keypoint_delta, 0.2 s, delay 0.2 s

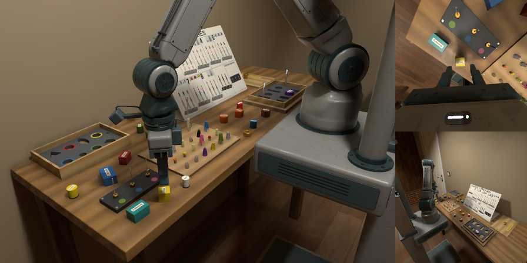R -87 409 596, 0 100 0, -10 0 99, 43. Base. Camera 480, -1 46 89, 100 3 0

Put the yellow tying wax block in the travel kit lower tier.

R499522496500500500500501500 B500500500
